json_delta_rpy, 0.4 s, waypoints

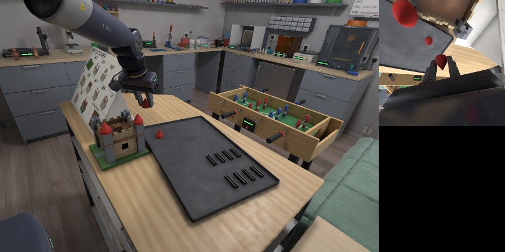R 532 320 147, 32 21 -92, -58 82 -1, 29. Base. Camera 238 -267 429, 56 66 -50, 78 -62 6

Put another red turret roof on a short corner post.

{"arm": {"position": {"x": -62.2, "y": 24.7, "z": 6.2}, "rotation": {"roll": 0.1, "pitch": 0.6, "yaw": 8.0}, "grip": 0.18}}
